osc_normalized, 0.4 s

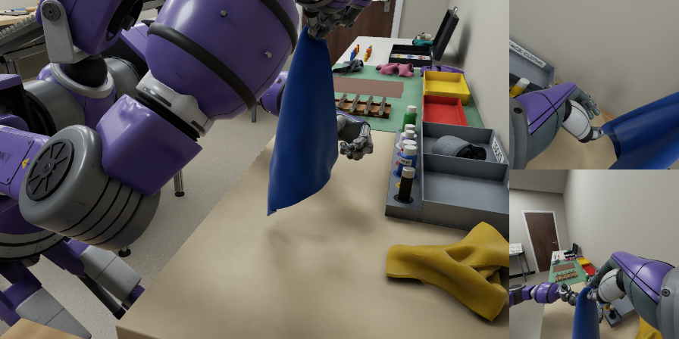R 504 50 374, -34 62 -71, 63 71 31, 0, tips 14 40 125, 23 52 126, 7 47 125, -10 43 56. L 539 160 145, -8 -99 -14, -100 8 0, 24, tips 15 -28 125, 23 -67 126, 6 -67 126, -10 -40 66. Base. Camera 629 -566 455, -30 84 -45, 94 34 0

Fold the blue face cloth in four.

[0.000, 0.000, 0.000, 0.000, 0.000, 0.000, 0.99, 0.000, 0.000, 0.000, 0.000, 0.000, 0.000, 0.000, 0.000, 0.000, 0.000, 0.000, 0.000, -0.001, -0.048, 0.002, 0.000, 0.000, 0.000, 0.50, 0.000, 0.000, 0.000, 0.000, 0.000, 0.000, 0.000, 0.000, 0.000, 0.000, 0.000, 0.000, 0.000, 0.000, 0.000]
